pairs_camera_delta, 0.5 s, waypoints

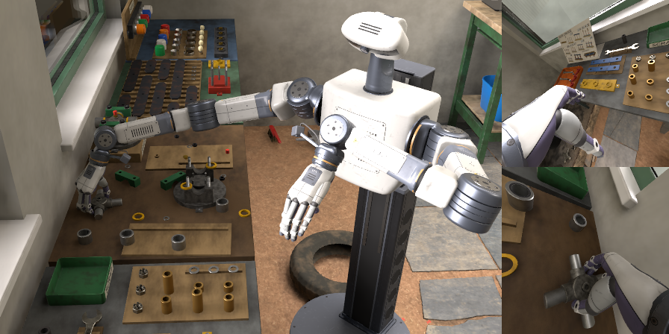R -499 117 1823, 4 74 67, -57 57 -60, 61, tips 15 9 125, 24 85 126, 6 84 125, -10 40 66, -22 39 60. L 115 123 1294, -1 85 53, 67 -39 64, 96, tips 15 12 123, 21 -106 124, 4 -106 125, -13 -107 122, -28 -104 102. Base. Camera 1085, 1 -85 -52

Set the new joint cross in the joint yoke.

R: position x=+0 y=-1 z=-1 rotation rx=+0.0 ry=-0.4 rz=-0.3 grip=-22 thumb thumb_x=+3 thumb_y=+38 thumb_z=-9 index index_x=-1 index_y=-21 index_z=-3 middle middle_x=+0 middle_y=-19 middle_z=-4 ring ring_x=+0 ring_y=+0 ring_z=-3 little little_x=+1 little_y=+1 little_z=-2 | L: position x=+0 y=+0 z=+0 | base forward=+0 left=+0 turn_left=+0.0
